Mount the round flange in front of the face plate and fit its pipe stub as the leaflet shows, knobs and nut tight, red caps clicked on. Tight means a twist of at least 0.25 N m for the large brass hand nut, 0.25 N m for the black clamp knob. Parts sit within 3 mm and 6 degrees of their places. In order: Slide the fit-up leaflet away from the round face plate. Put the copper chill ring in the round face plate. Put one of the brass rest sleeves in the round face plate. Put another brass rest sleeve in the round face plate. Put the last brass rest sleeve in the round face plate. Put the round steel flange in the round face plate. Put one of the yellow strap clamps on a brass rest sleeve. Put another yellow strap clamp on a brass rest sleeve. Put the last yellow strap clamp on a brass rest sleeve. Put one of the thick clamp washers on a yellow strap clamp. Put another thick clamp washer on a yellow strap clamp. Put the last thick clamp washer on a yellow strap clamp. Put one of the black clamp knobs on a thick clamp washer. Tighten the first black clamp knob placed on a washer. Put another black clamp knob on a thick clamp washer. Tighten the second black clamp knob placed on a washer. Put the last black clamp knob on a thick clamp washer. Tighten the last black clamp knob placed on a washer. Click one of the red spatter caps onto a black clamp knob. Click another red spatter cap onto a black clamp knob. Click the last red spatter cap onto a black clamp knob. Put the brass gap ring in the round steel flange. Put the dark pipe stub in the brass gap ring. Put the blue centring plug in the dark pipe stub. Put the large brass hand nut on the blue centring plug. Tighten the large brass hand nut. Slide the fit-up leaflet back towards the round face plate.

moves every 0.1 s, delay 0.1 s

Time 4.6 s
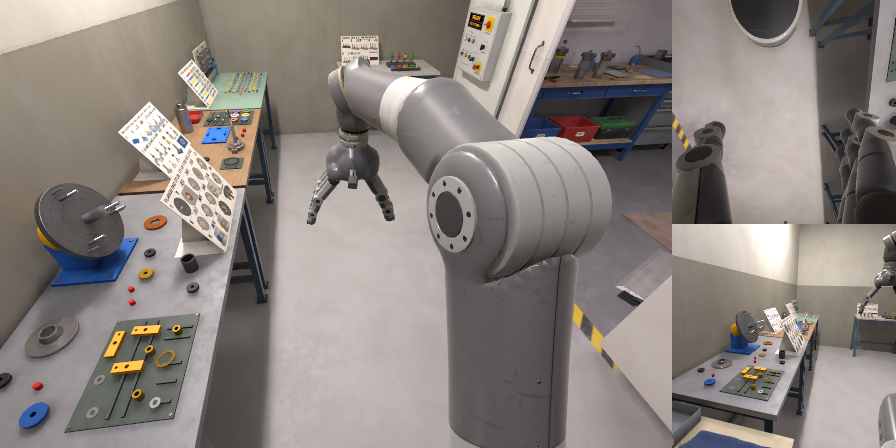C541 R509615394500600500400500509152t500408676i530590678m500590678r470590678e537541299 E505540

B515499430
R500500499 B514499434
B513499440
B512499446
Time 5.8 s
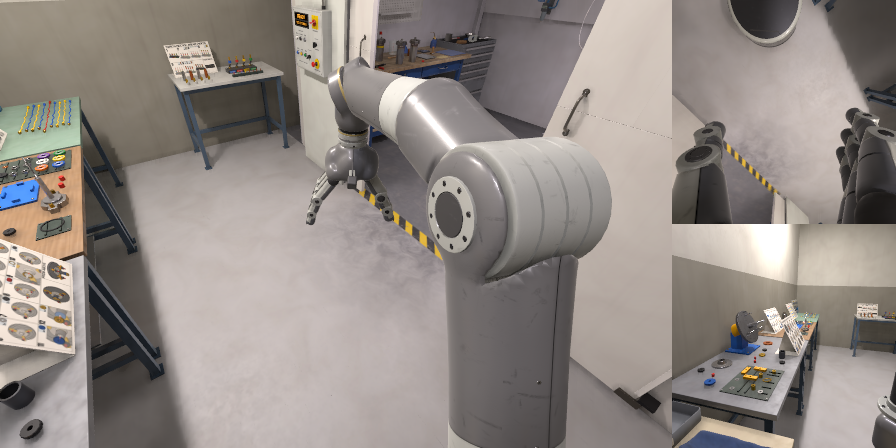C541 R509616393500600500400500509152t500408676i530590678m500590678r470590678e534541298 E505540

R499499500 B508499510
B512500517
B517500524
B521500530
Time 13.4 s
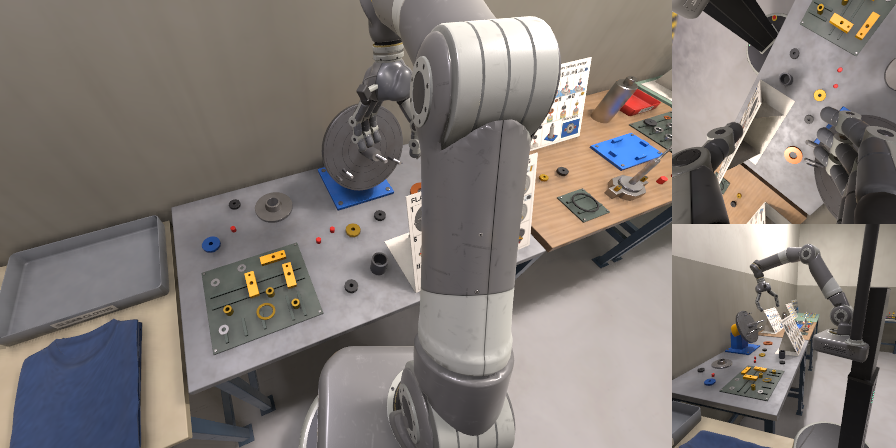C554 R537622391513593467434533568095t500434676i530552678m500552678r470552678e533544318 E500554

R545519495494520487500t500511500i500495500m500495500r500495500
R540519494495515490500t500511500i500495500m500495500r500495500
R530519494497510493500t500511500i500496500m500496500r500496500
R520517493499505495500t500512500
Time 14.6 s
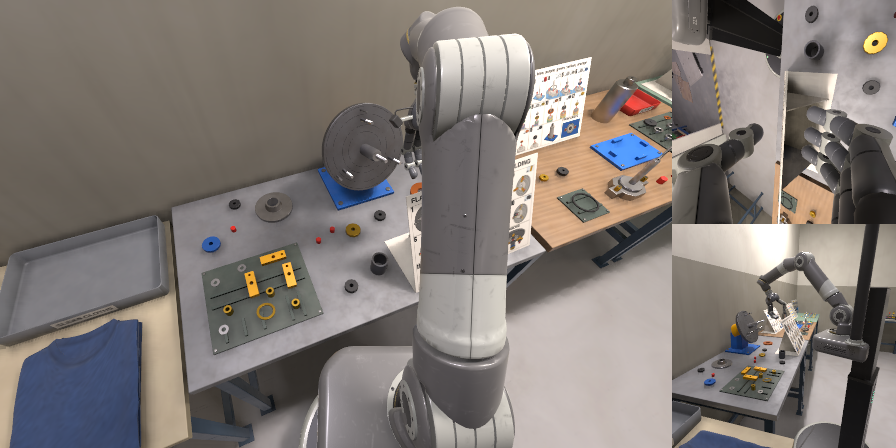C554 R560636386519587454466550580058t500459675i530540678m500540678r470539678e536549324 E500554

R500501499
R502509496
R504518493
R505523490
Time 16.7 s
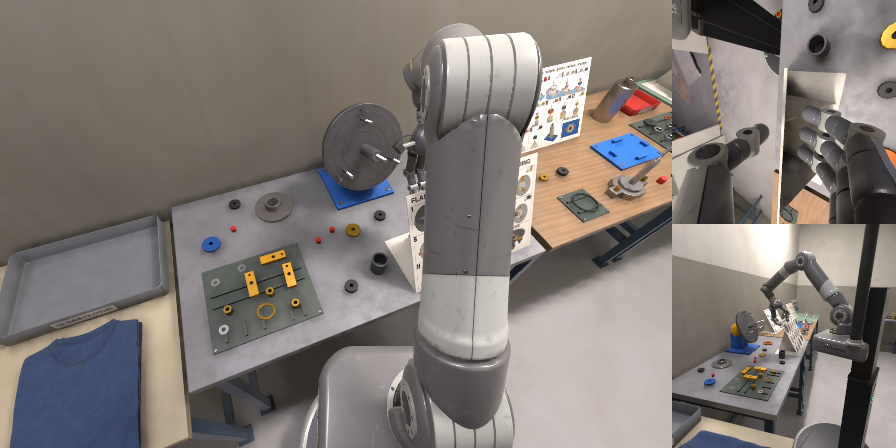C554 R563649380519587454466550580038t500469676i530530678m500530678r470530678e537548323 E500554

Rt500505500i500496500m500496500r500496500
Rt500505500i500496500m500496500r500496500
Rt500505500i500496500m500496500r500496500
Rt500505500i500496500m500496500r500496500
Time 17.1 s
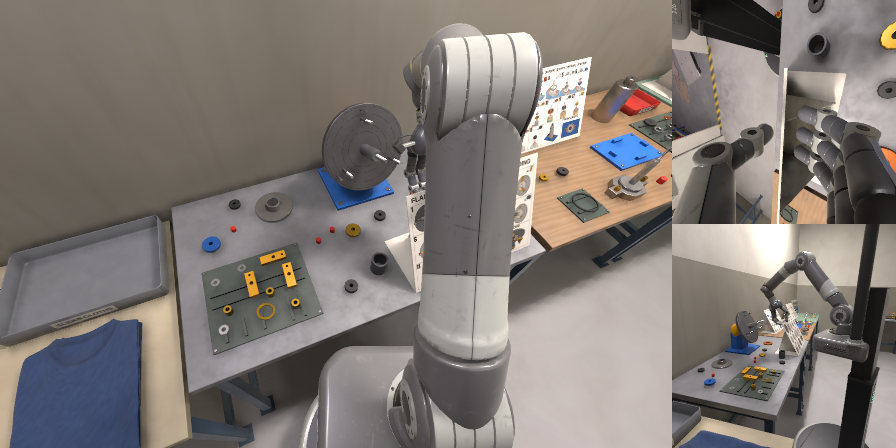C554 R563649380519587454466550580027t500475676i530526678m500526678r470525678e537548323 E500554

Rt500505500i500496500m500496500r500496500
Rt500505500i500496500m500496500r500496500
Rt500505500i500496500m500496500r500496500
Rt500505500i500496500m500496500r500496500
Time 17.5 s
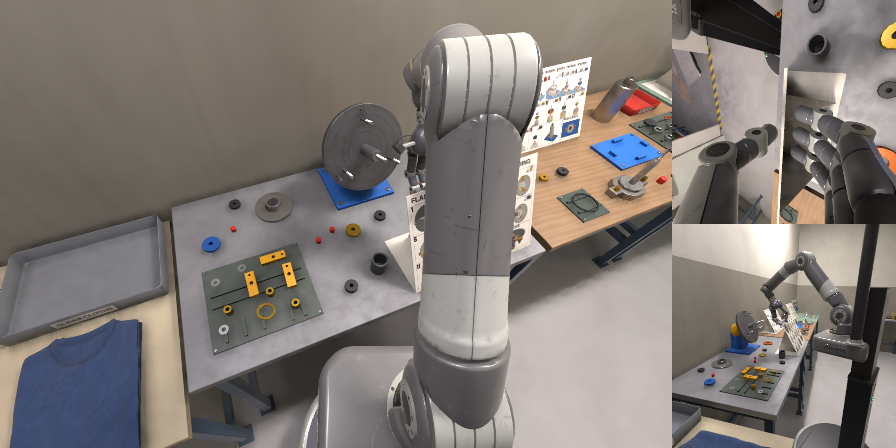C554 R563649380519587454466550580017t500481676i530521678m500521678r470520678e537548323 E500554

Rt500505500i500496500m500496500r500496500
Rt500505500i500496500m500496500r500496500
Rt500502500i500496500m500496500r500496500
Rt500499500i500496501m500496501r500496501
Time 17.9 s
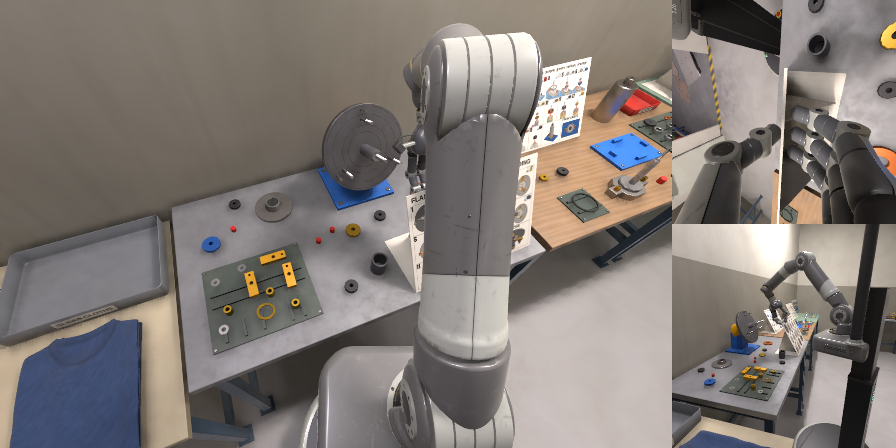C554 R563649380519587454466550580007t500485676i530516678m500516678r470516678e537548323 E500554

Ri500496501m500496501r500496501
Ri500495500m500495500r500495500
Ri500494500m500494500r500494500
Rt500502499i500499499m500499499r500499499
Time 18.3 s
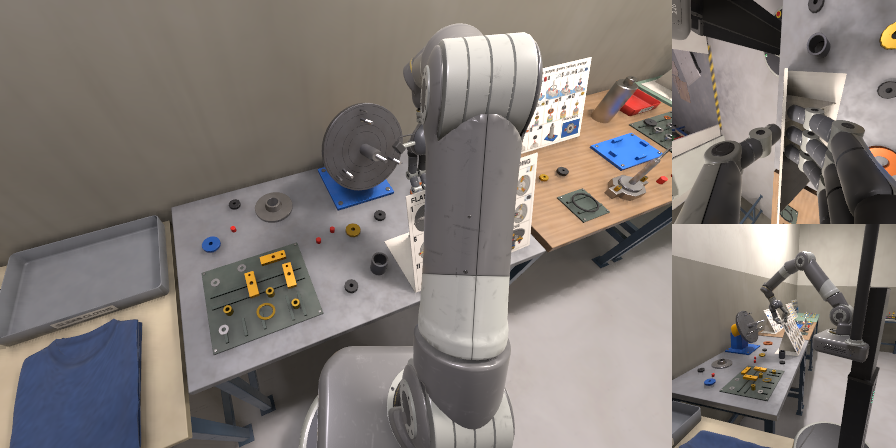C554 R563649380519587454466550580004t500484676i530511678m500511678r470511678e537548323 E500554

Rt500506498i500498499m500498499r500498499
Rt500509497i500497498m500497498r500497498
Rt500510496i500496498m500496498r500496498
Rr500495498
Rt500508497
R506499502
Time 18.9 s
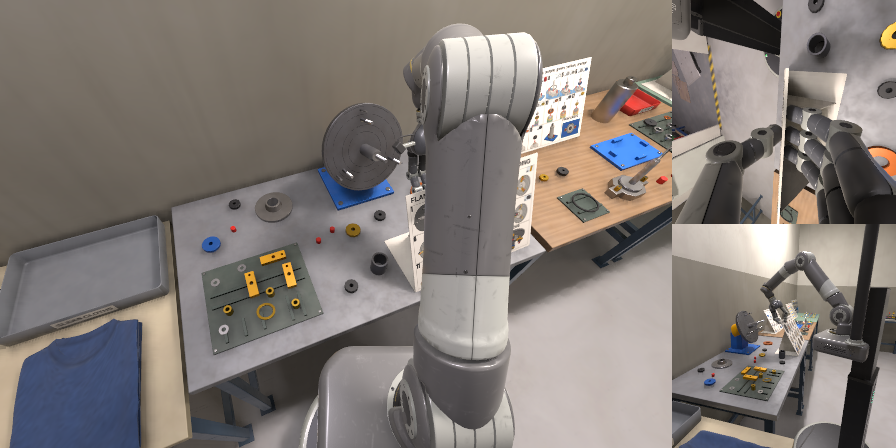C554 R563649380519587454466550580000t500487675i530509677m500509677r470509677e537548323 E500554

R517498507
R528499511
R534500513
R535499513
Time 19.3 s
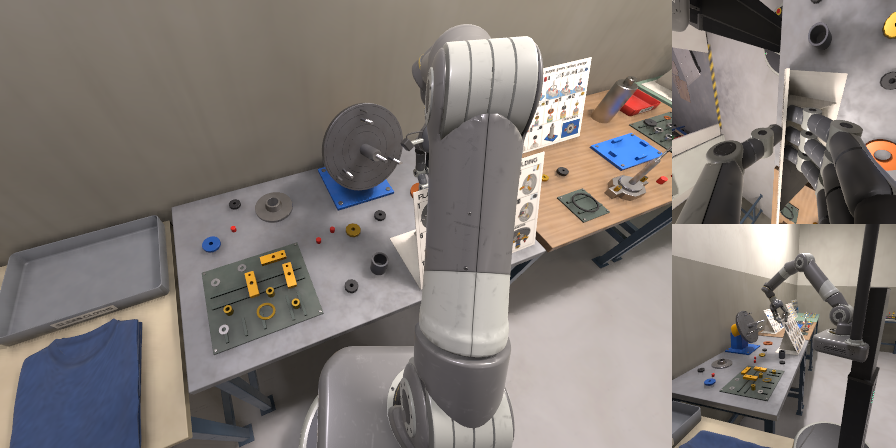C554 R572649384519587454466550580000t500487675i530510677m500509677r470509677e541552327 E500554

R535499513
R536500514500499499500
R536500514
R534500513
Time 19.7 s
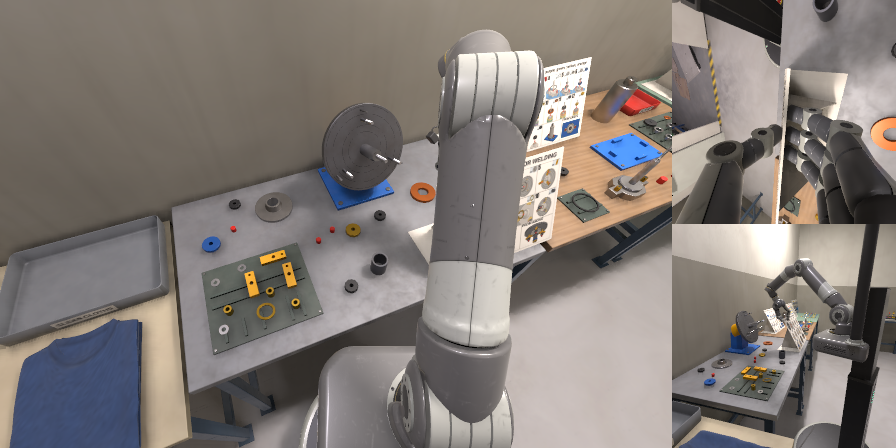C554 R587649390519586453466550580000t500487675i530510677m500509677r470509677e548559334 E500554

R532500512
R527500510
R518501507
R509501503
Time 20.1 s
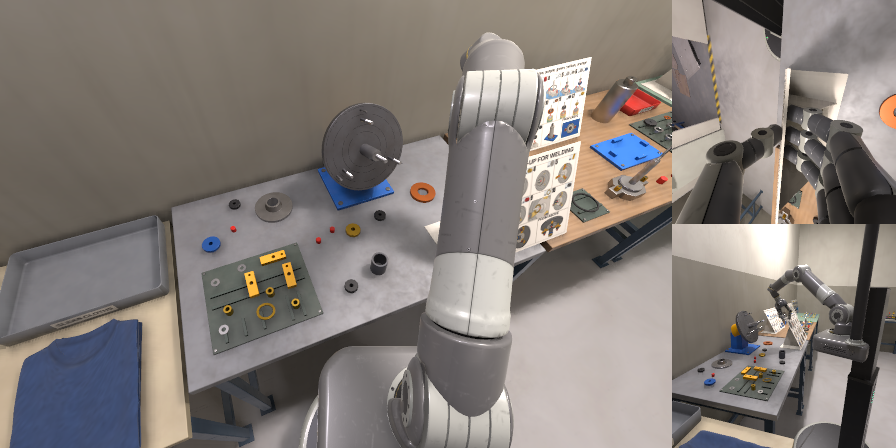C554 R600649395519586453466550580000t500487675i530510677m500509677r470509677e553565338 E500554

R503500501
hold
hold
hold
Rt500504498i500497499m500498499r500498499
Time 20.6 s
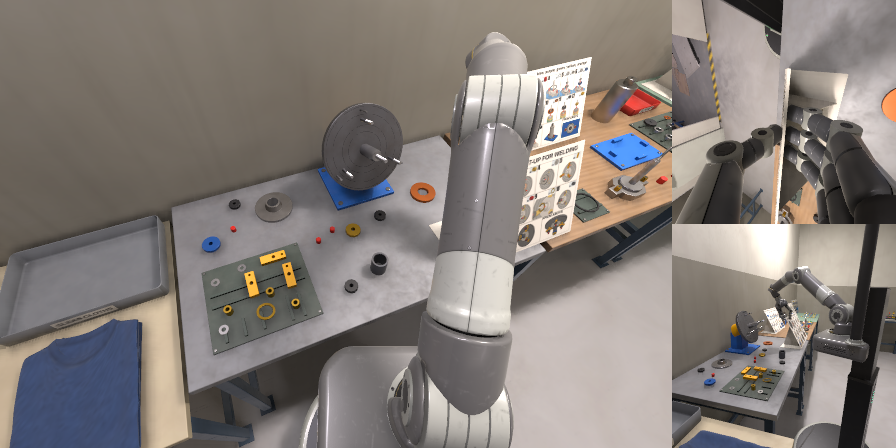C554 R602649396520586454466550580000t500486675i530510677m500510677r470509678e554566338 E500554

Rt500499500i500499500m500499500r500499500
Rt500498500i500502500m500502500r500502500
Rt500498500i500503500m500503500r500503500
Rt500497500i500504500m500504500r500504500
Rt500492500i500508500m500509500r500509500
Rt500484500i500516500m500516500r500517500
Rt500477500i500521500m500521500r500521500
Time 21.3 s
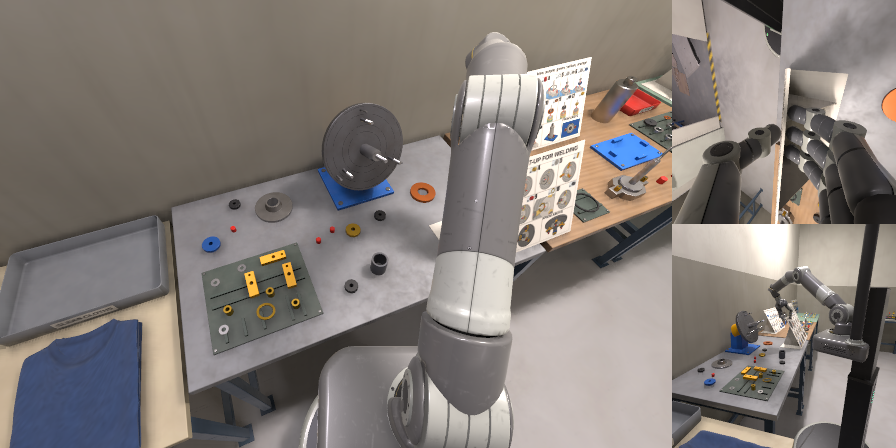C554 R602649396520586454466550580013t500481676i530516677m500516677r470516677e554566338 E500554

Rt500473500i500527501m500524501r500523501
Rt500472500i500527501m500527501r500527501
Rt500477500i500524500m500524500r500525500
hold
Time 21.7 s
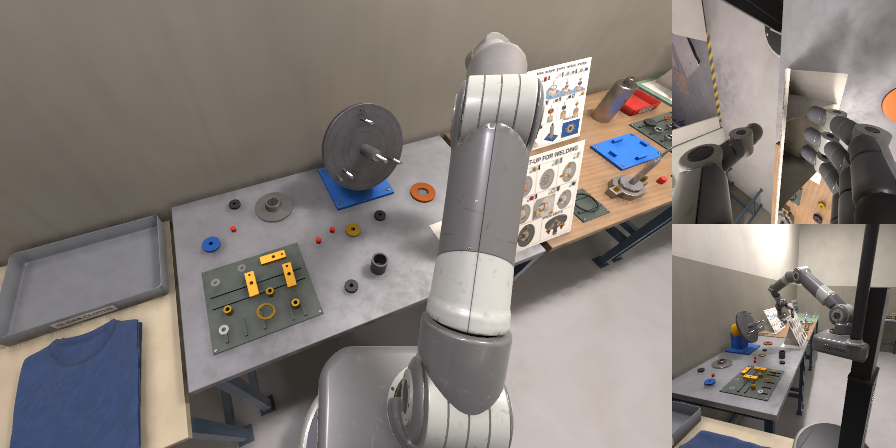C554 R602649396520586454466550580072t500451676i530547679m500546679r470546679e554566338 E500554

hold
Rm500503500
hold
hold
R499495503
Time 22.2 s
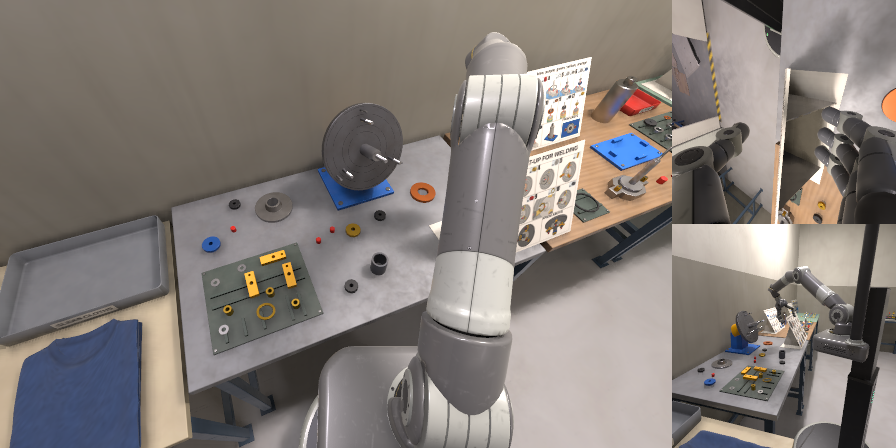C554 R602649396520586454466550580094t500441676i530558678m500558678r470558678e554566338 E500554

R497485508
R495478511
R494476512
R494479512500501500500
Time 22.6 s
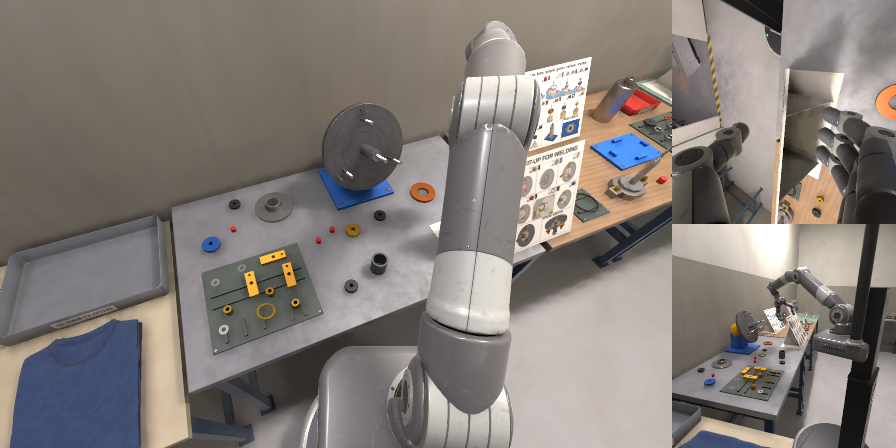C554 R600642399520587454466550580094t500440676i530558678m500558678r470558678e553568340 E500554

R494485510501502499500
R489491509502506498500
R480496510505512496500
R476503513508518493500
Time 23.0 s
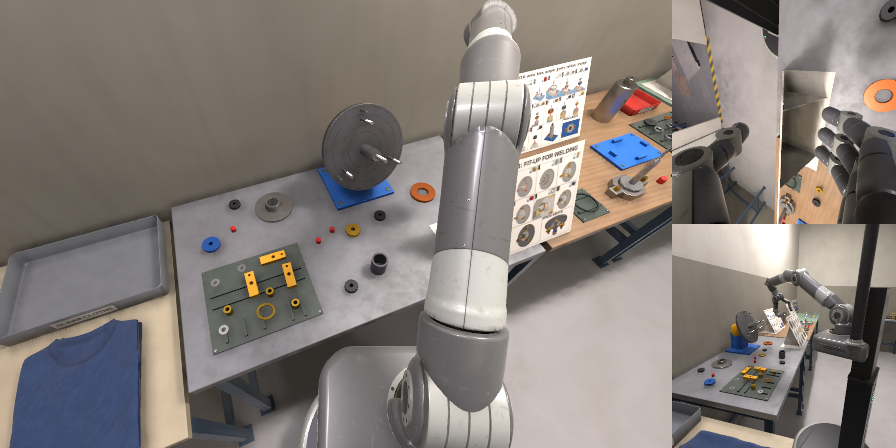C554 R596636404519588455473548583094t500440676i530558678m500558678r470558678e551570341 E500554

R476510514510524492500
R480518516511529492500
R486523518512532491500
R491526520513534492500
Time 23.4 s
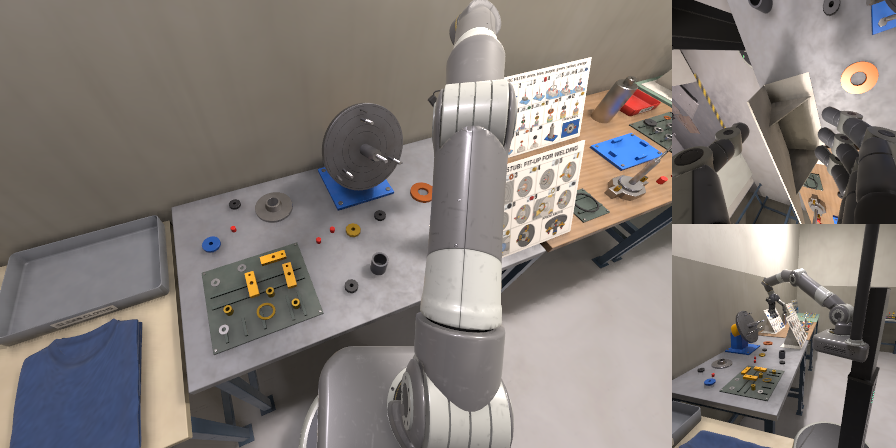C554 R586642411514592462514536592094t500440676i530558678m500558678r470558678e548571343 E500554

R495529520513534493500
R501532519512534494500
R504533520512535495500
R505535521512536495500
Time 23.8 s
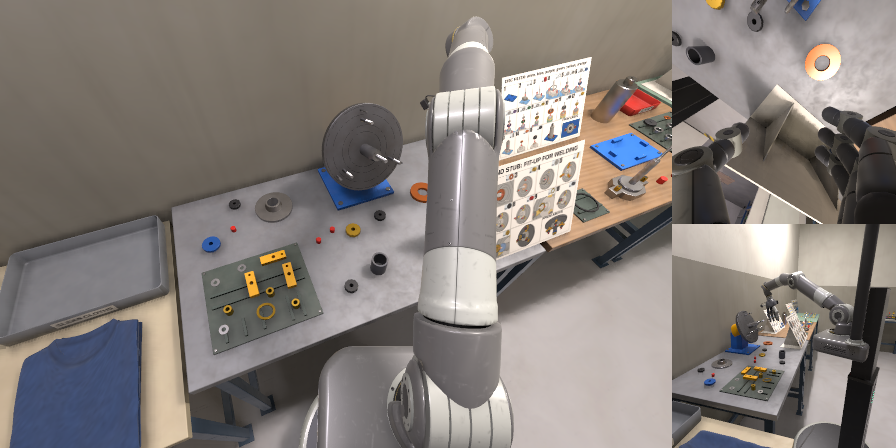C554 R584655420507596473563516576094t500440676i530558678m500558678r470558678e549577346 E500554

R505536520511536496500
R503538520510536498500
R502539520510536499500
R497539519510535500500
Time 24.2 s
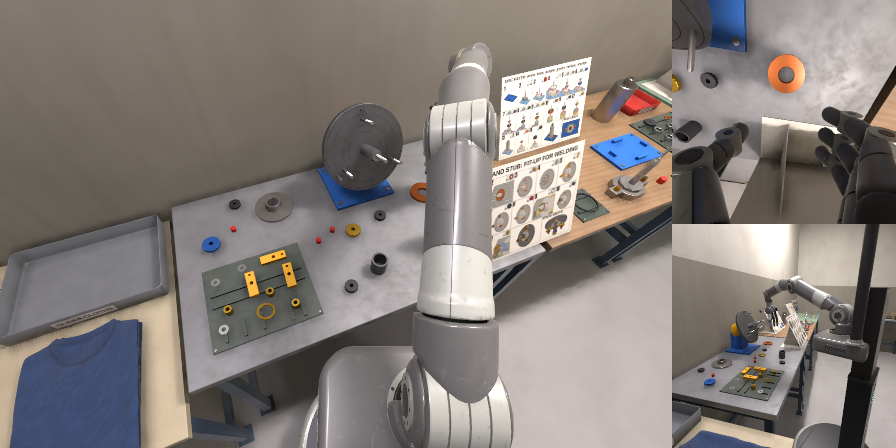C554 R585672429501599485595504532094t500440676i530558678m500558678r470558678e550585349 E500554

R490538517509534501500e492510505
R483536514508531502500e487508505
R477534511507527502500
R476528508506520502500
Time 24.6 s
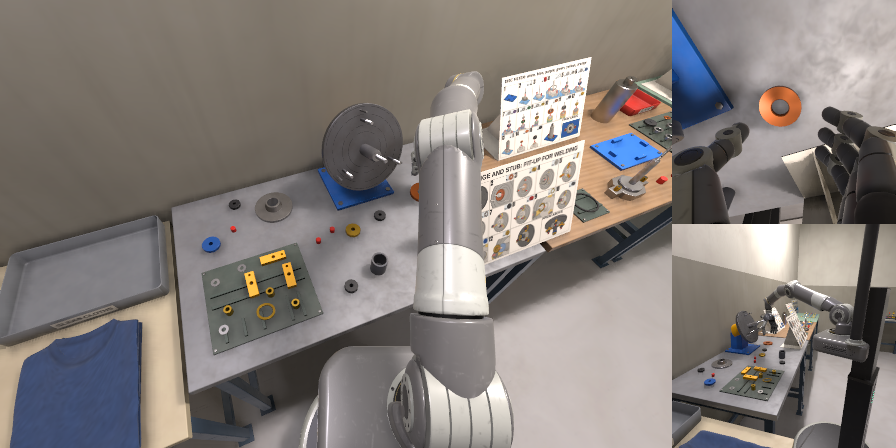C554 R580688436494600497598505482094t500440676i530558678m500558678r470558678e546589352 E500554

R480522505504513502500
R487517502502507501500
R495514500
R498508500
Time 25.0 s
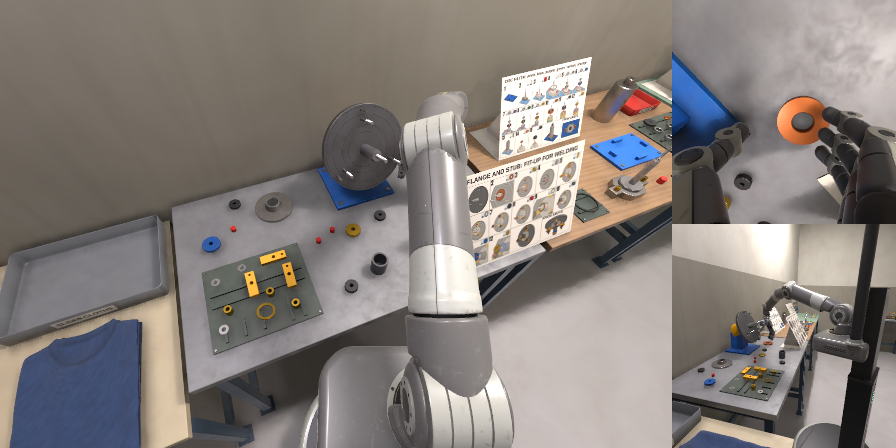C554 R572698438492600502594508466094t500440676i530558678m500558678r470558678e542591352 E500554

R499503500
R500500500
hold
hold
Rt500511500i500507500m500507500r500507500
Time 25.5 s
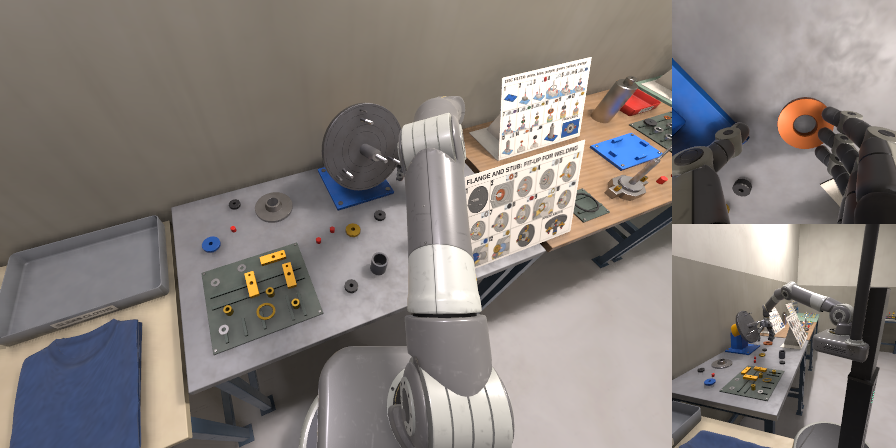C554 R572699438492600503594508466094t500440676i530558678m500558678r470558678e542591353 E500554

R500500500t500510501i500506500m500506500r500506500
Rt500509501i500505500m500506500r500505500
Rt500508500i500504500m500504500r500504500
Rt500508500m500504500
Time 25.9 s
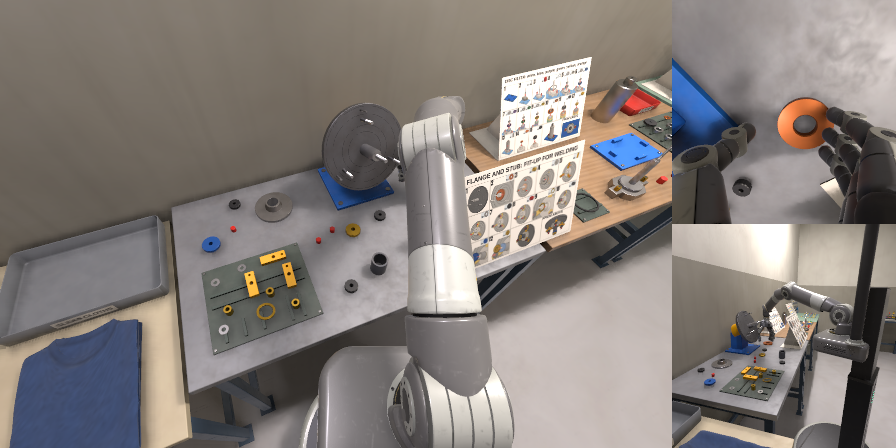C554 R572699438492600503594508466090t500451677i530565678m500565678r470564678e542591353 E500554

Rt500508500i500503500m500503500r500503500
Rt500507500i500502500m500503500r500502500
Rt500507500i500502500r500502500
Rt500507500i500502500m500502500r500502500
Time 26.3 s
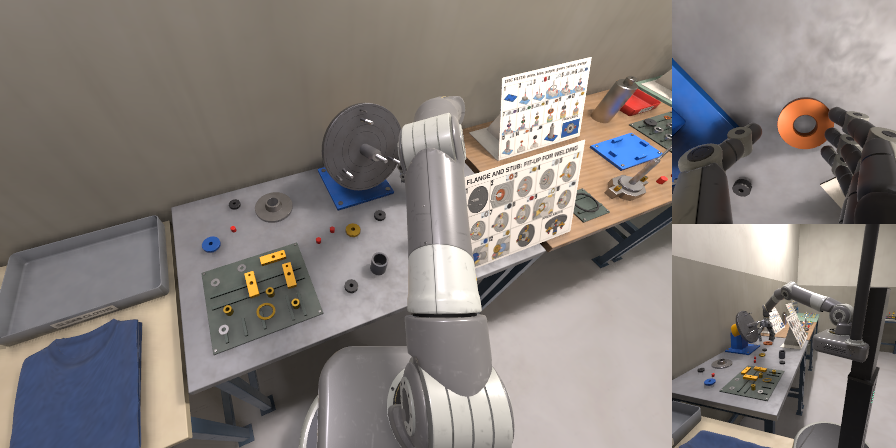C554 R572699438492600503594508466086t500458677i530567678m500568678r470567678e542591353 E500554

Rt500506500m500502500
Rt500506500i500502500r500502500
Rt500506500m500502500
Rt500507500i500503500m500503500r500504500
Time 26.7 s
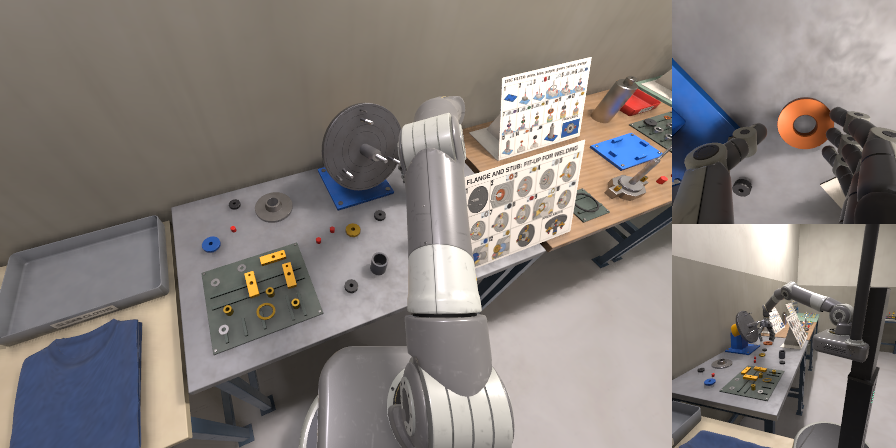C554 R572699438492600503594508466080t500466677i530569678m500570678r470569678e542591353 E500554

Rt500506500i500502500m500502500r500502500
Rt500507499m500502500
Rt500507499i500501500r500501500
Rt500507499
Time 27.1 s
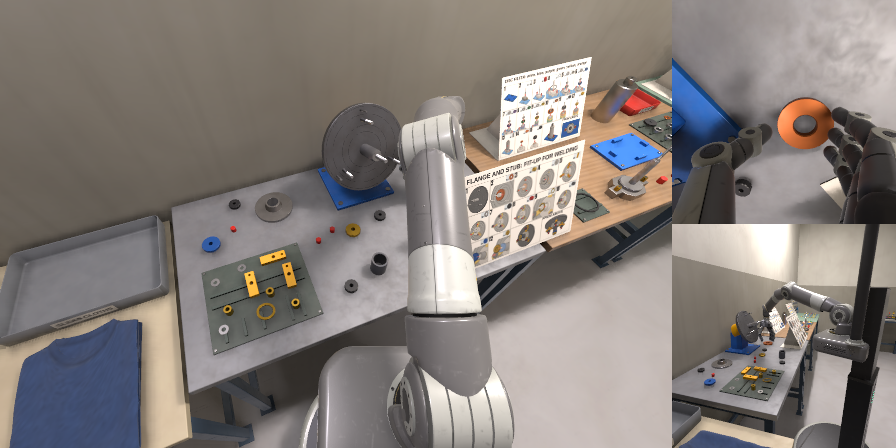C554 R572699438492600503594508466075t500474676i530571678m500572679r470571678e542591353 E500554

Rm500502500
Rt500504500i500501501r500501501
Rt500502500
Ri500502500m500502500r500502500
Ri500503500r500503500
hold
Rm500502500
Ri500502500r500502500
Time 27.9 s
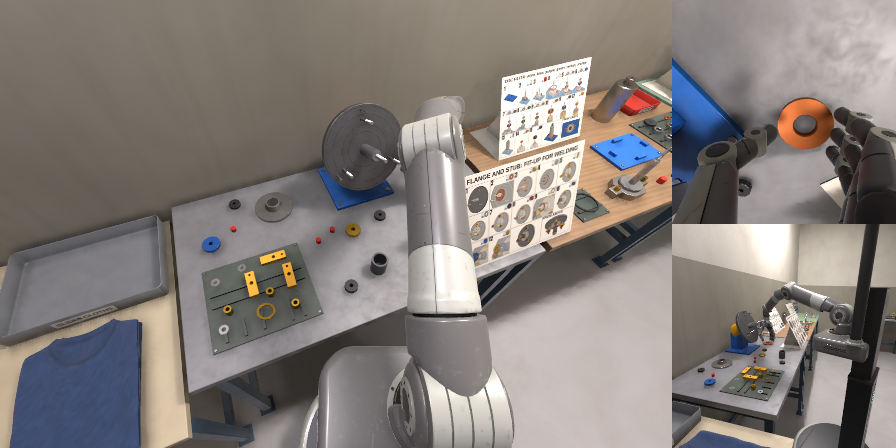C554 R572699438492600503594508466075t500479676i530578679m500578679r470578679e542591353 E500554

Ri500500501m500499501r500500501
Ri500502500m500502500r500502500
Ri500503500r500503500
Ri500504500m500503500
Rt500501500r500503500
Ri500504499m500502500r500503499
Ri500504499m500503500r500503499
Rr500503499
Ri500503500m500503500r500502500
Rt500501499m500503499
Ri500502499m500503499r500501500
Rt500501499i500503499m500503499r500502500
Rm500502500
R500501500t500501500r500502500
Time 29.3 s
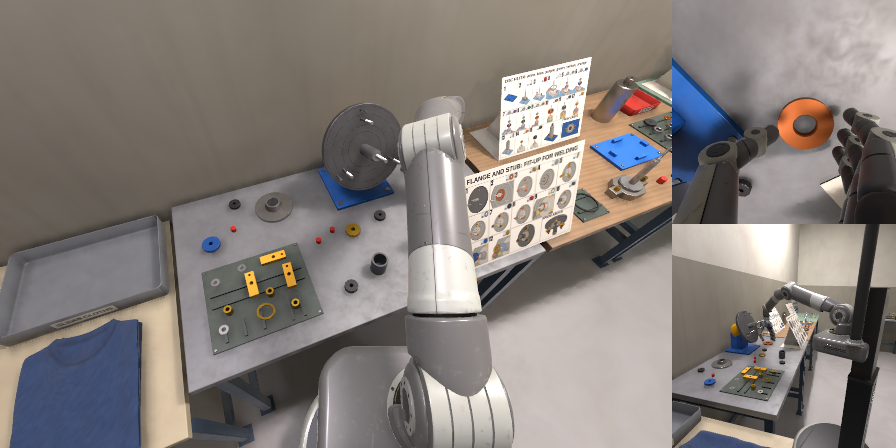C554 R572699438492600503594508466081t500481675i530588678m500586678r470585678e542591353 E500554

R500508499i500502500m500501500r500502500
R499514499t500501500m500502500r500503500
R499515499t500501499i500502499r500503499
R500511500i500502499m500502499r500504499
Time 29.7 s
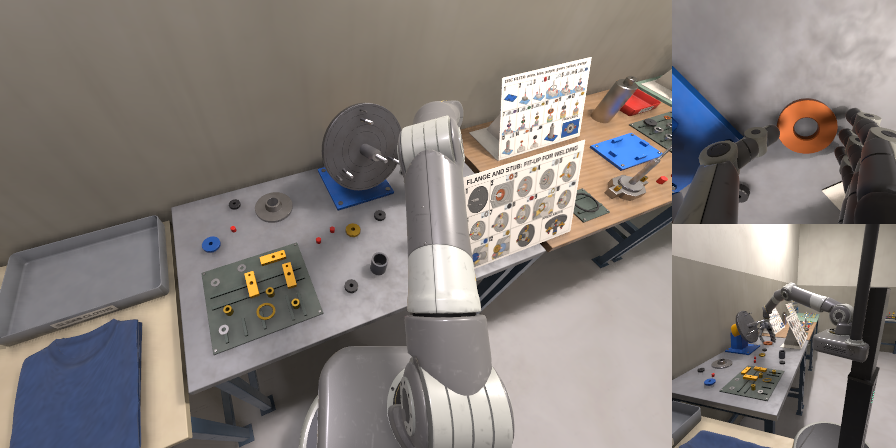C554 R571704438492600502594508466083t500482674i530590677m500588678r470589678e542594353 E500554

R500506500m500503499r500504499
Ri500501500
Rt500501499m500501500r500503499
Ri500501500m500501500r500504499
Rt500498502i500493501m500493501r500493501
Ri500492501
Rt500498503i500492501m500493501
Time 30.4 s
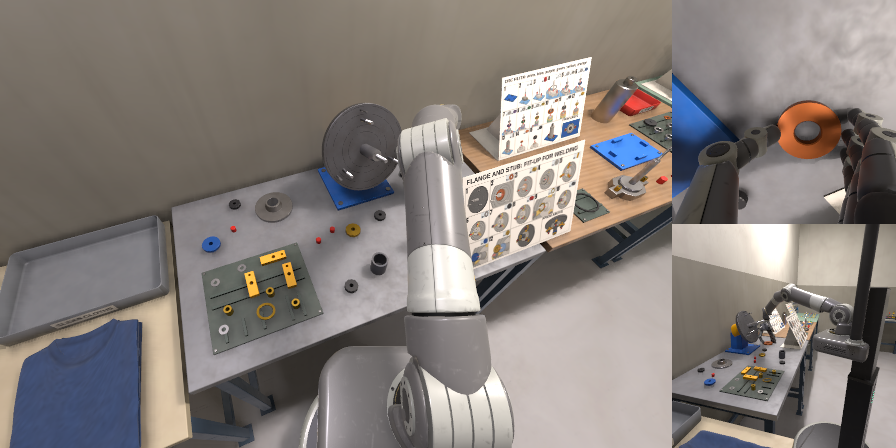C554 R572705438493600503594508466082t500483674i530588677m500587678r470590677e542595354 E500554

Ri500494500m500499500r500494500
Rt500499501i500494500r500494500
Ri500494500r500495500
Ri500494500r500495500
Ri500494500r500495500
Ri500494500r500495500
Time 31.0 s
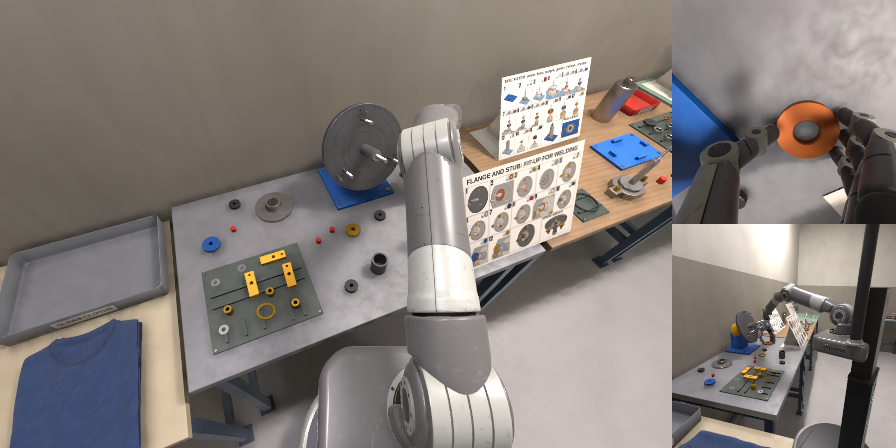C554 R572705438492600503594508466081t500482675i530575677m500586677r470577678e542595354 E500554

R499502500i500499500r500494500
Ri500500501r500494501
Rt500506499i500495502m500495502r500497501
Ri500494501r500498501
Rm500496501
Rr500497501
Rt500506498i500494501m500496501r500496501
hold
Rt500507497i500493501m500495502r500495501
hold
Rt500508497i500492501m500494502r500494501
hold
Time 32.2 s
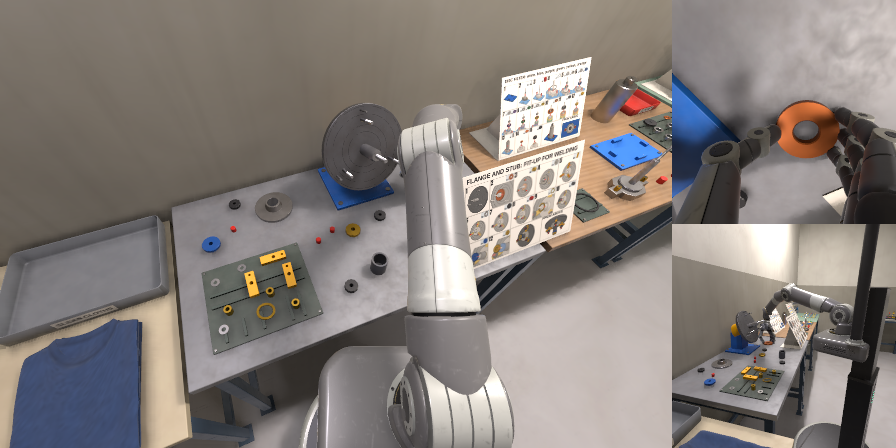C554 R572705438492600503594508466075t500486674i530574678m500584678r470575678e542594354 E500554

Rt500507498i500492501m500493502r500494501
hold
Rt500508497i500491501m500492502r500493501
hold
Rt500509496i500490501m500491502r500492501
hold
Rt500511495m500491502r500492501
hold
Rt500512495i500489502m500490503r500491502
Rt500513495i500488502r500490502
Rt500514494m500489503
hold
Rt500515493i500487502m500488503r500489502
hold
Rt500516492i500486502m500487503r500488502
hold
Rt500518491i500485502m500486503r500487502
hold
Rt500519490i500484502m500486503
hold
Rt500521489m500485503r500486501
hold
Rt500522489i500483502m500484504r500485502
R498502500t500523488
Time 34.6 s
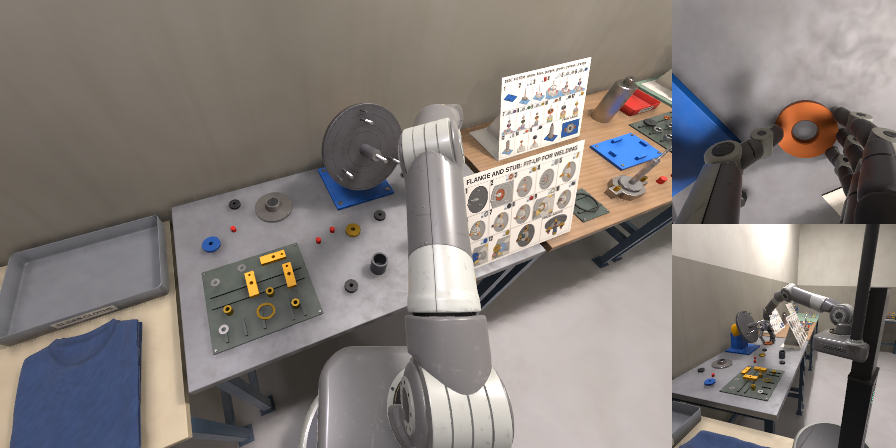C554 R572705438492600503594509466072t500487674i530573678m500583679r470573678e543594354 E500554

R498497500
R498491500t500524487i500482502m500483504r500484502
R500483499t500526485i500482501m500483503
R503475497
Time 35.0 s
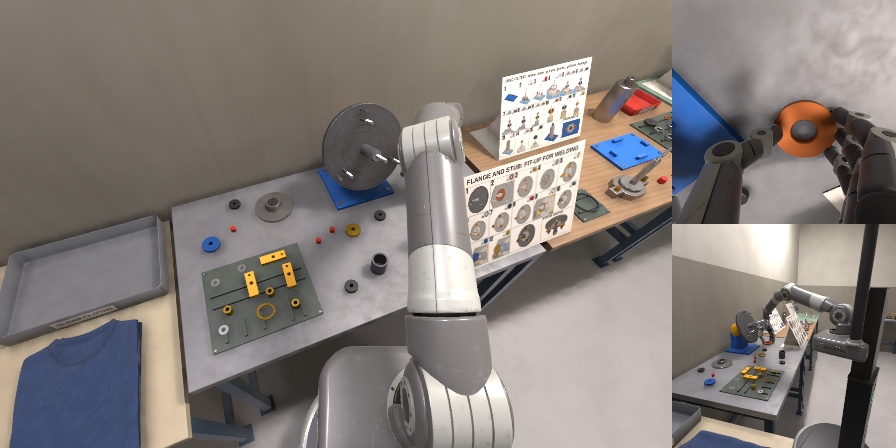C554 R572702437492600503594509466071t500486675i530571679m500581679r470572679e542592352 E500554

R505467493500498499500
R507463490500496499500
R507462487500492500500
R506464486499489500500
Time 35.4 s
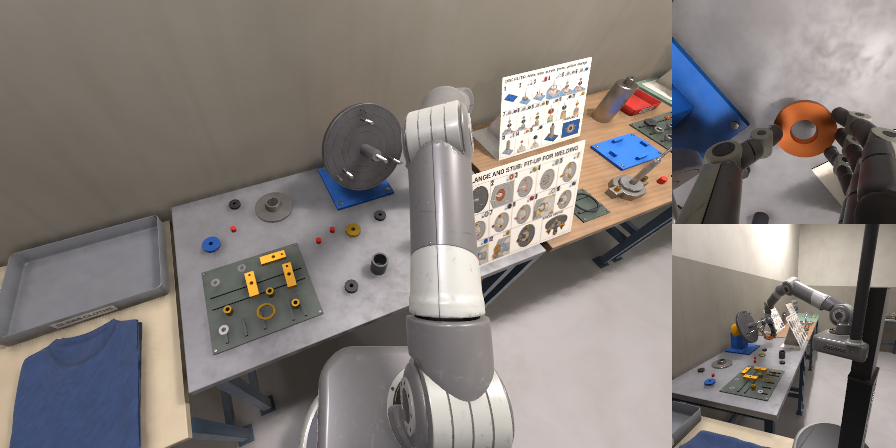C554 R574687433492600503596509472071t500486675i530571678m500581679r470571679e542581348 E500554

R504467487499486500500
R501471487499484500500
R500473488499482500500
R499474488500481500500
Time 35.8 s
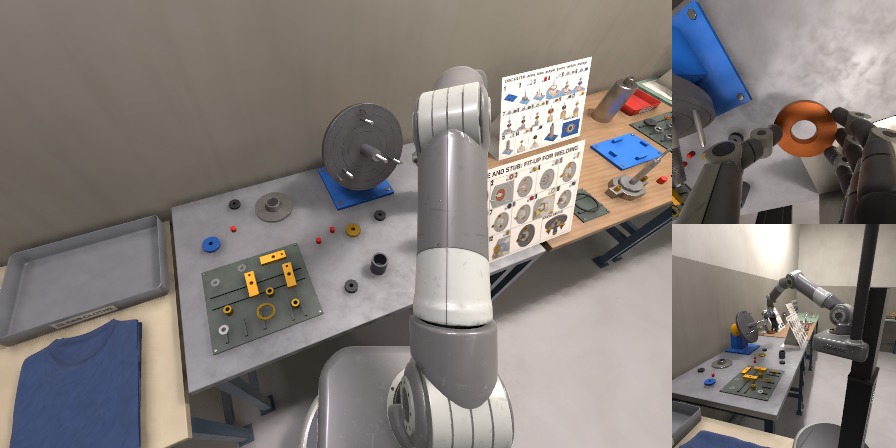C554 R575675428491600500600509496071t500486675i530571678m500581679r470571679e543571343 E500554

R497475488502481500500
R495475487505482501500
R494476486508483502500
R493476485510485503500
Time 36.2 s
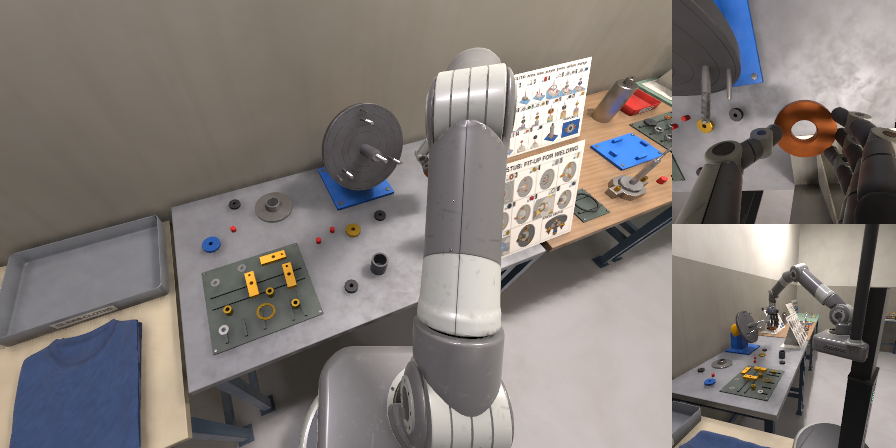C554 R573665422488599506596510525071t500486675i530571678m500581679r470571679e545559334 E500554

R492476485513489503500
R490477484515493504500
R488478483517496506500
R488480483518499507500
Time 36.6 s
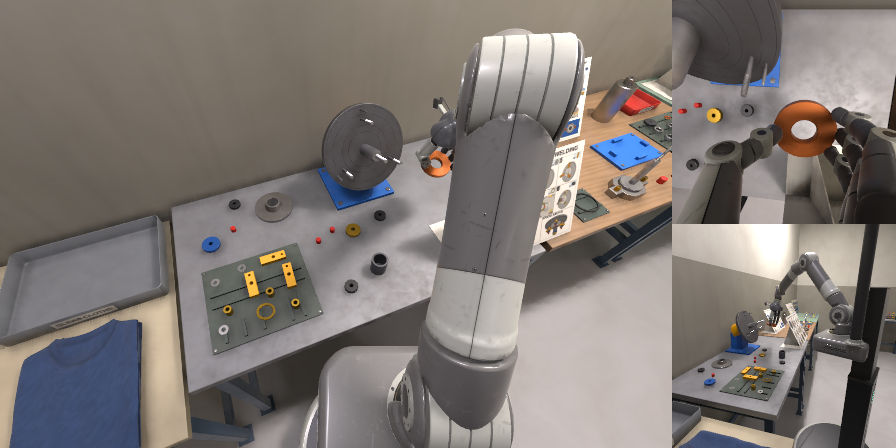C554 R568655416480594526592509539071t500486675i530571678m500581679r470571679e548544318 E500554

R487482484518500507500
R485484484517500508500
R484485484517500508500
R484486484518500507500
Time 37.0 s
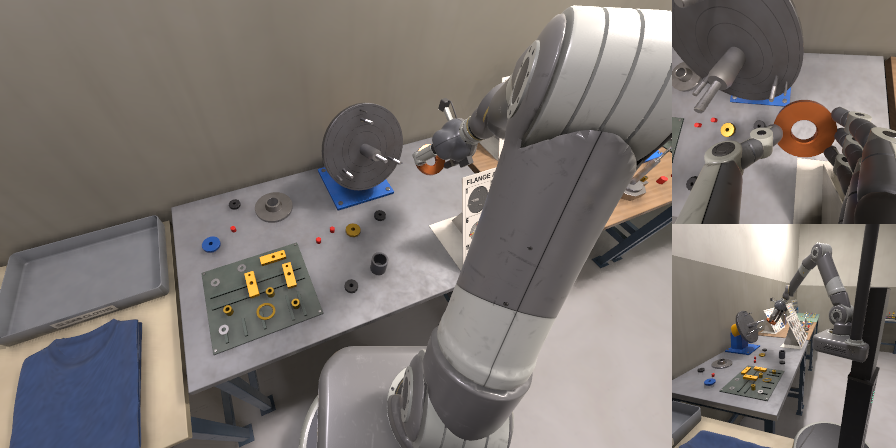C554 R562648410469581550590508542071t500486675i530571678m500581679r470571679e552535301 E500554

R482487484518500507500t500528484
R480489483518500508500
R478490483517500508500
R476491483516500507500
